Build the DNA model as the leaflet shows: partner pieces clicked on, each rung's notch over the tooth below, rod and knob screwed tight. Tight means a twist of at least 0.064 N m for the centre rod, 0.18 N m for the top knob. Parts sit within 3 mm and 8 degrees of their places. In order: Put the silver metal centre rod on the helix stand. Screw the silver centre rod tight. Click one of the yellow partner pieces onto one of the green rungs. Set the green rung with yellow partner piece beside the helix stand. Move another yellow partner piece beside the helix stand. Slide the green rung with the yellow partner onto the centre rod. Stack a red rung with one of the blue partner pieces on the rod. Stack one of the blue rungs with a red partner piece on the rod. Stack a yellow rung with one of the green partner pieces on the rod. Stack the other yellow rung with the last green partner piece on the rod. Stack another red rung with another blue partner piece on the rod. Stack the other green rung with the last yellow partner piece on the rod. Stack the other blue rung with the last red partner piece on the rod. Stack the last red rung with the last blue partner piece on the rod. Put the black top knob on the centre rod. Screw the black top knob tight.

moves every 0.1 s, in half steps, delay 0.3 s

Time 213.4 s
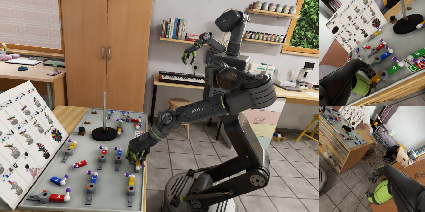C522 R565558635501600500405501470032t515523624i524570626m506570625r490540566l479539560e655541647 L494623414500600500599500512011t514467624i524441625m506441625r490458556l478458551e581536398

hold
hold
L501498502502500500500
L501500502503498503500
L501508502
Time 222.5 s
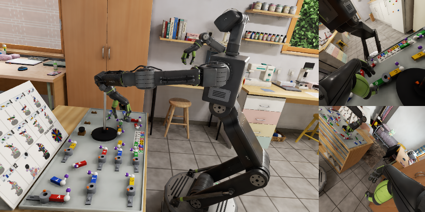C522 R565558636501600500405501470032t515523624i524570626m506570625r490540566l479539560e654541647 L463618499501599488400500493032t515477624i523430626m506430625r490460566l479461559e494553465

L502534499502496500500t501493499i500504499m500503499r500500499e500512510
L502524499t500501500i501500500m500500501r500500501
L500514500i500499500
L500508498m500499501r500500501
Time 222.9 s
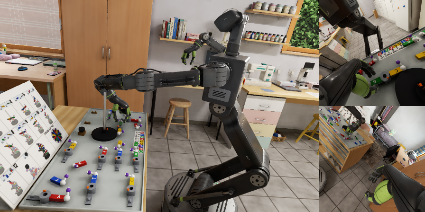C522 R565558636501600500405501470032t515523624i524570626m506570625r490540566l479539560e654541647 L463624500501599489401500485027t515474624i523432626m506432625r490460566l479461559e494556465

hold
hold
Lt500495500i500505500m500506499
hold
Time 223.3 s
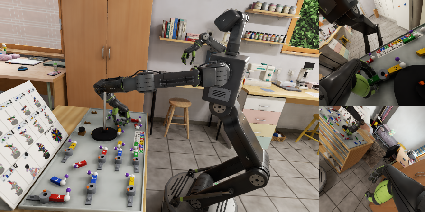C522 R565558636501600500405501470032t515523624i524570626m506570625r490540566l479539560e655540647 L463628500502599489401500484027t515474624i524432625m506432626r490460566l479461559e494558467

Li500505500m500506500
Lt500496500i500505500m500504500
Li500505500m500505500
Lt500497500i500505500m500505500
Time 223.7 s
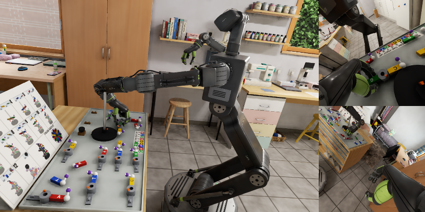C522 R565558636501600500405501470032t515523624i524570626m506570625r490540566l479539560e655540647 L463628500502599489401500484020t515471624i523436625m506436625r490460566l479461559e494558467

Lt500501500m501500500
Lt501492498i500503499m500503498r500500499
Lt501483495i499506497m500506496r500500497l500499498
Lt502477492i498509496m499509495l501500497
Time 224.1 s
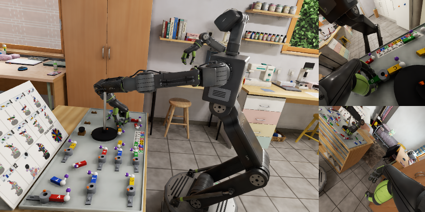C522 R565558636501600500405501470032t515523624i524570626m506570625r490540566l479539560e655540647 L463628500502599489401500484014t515469625i524441626m506441626r490460566l479461559e494558467

Lt502479492r500500497l501500497
L502494499500498500500i498511497m499510496r500500497l501500497
L504474501500494500500t502480493i498511496r500500497
L508456510500486500500r500500497l500500498
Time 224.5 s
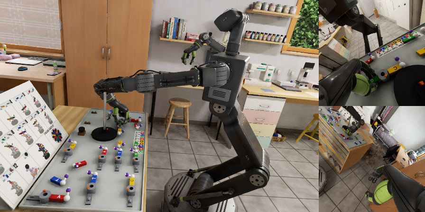C522 R565558636501600500405501470032t515523624i524570626m506570625r490540566l479539560e655540647 L463628500502599489401500484011t515467624i524441625m506441625r490460564l479461557e494558467

L526460544500468500500r500500497l500500498
L546468571500450500500
L556450547500438500500e513476429
L561424503502432500500r499499498l500499499e530462386
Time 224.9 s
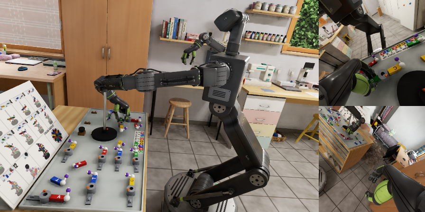C522 R565558636501600500405501470032t515523624i524570626m506570625r490540566l479539560e655540647 L464622502502599489403500476011t515467624i523442625m506441625r491460560l479461554e494556464

L559406461502424500500e553456359
L551396434502418500500e578456350
L544396422502414499500r500499499l500499499e600466356
L539398419502412499500
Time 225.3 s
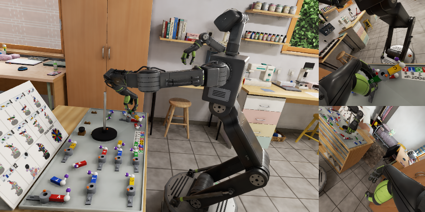C522 R564558636501600499405501470032t515523624i524570626m506570625r490540566l479539560e655541647 L477610509507599491425499434011t515467624i523442625m506441625r490460558l479460552e498551449

L531400417502410500500
L521400417500408500500r500498499l500499499
L501404414500408498500
L476412416500410498500
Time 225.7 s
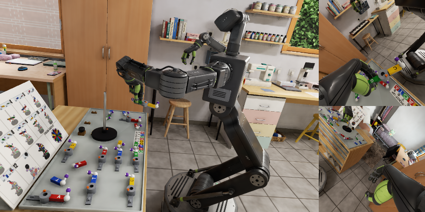C522 R565558635501600500405501470032t515523624i524570626m506570625r490540566l479539560e655541647 L485590495510599497473500404011t515467624i523442625m506441625r490459557l478459551e519543418

L440432425500410500500
L407454436500412500500
L384478451499416498500
L375496463499420498500
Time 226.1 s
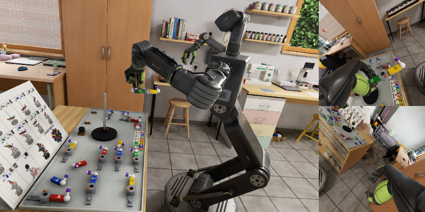C522 R565558635501600500405501470032t515523624i524570626m506570625r490540566l479539560e655541647 L484567474508600506549501413011t515467624i523442625m506441625r490457556l478458551e542543403

L385506474498424500500
L402510478498430501500
L434512486498438501500
L461514492498446501500
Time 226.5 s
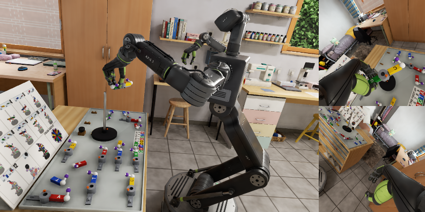C522 R565558635501600500405501470032t515523624i524570626m506570625r490540566l479539560e655541647 L459563463504599510591500459011t515467624i523442625m506441625r490457556l478458551e537542405

L482514498498466501500
L494512501500484502500
hold
L500502500
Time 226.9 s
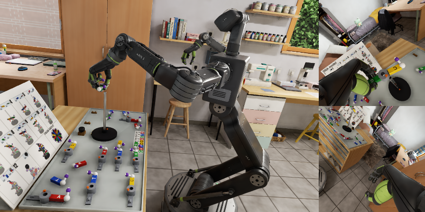C522 R565558635501600500405501470032t515523624i524570626m506570625r490540566l479539560e655541647 L446566460499599510600501501011t515467624i523442625m506441625r490457556l478458551e529541410

hold
hold
hold
hold
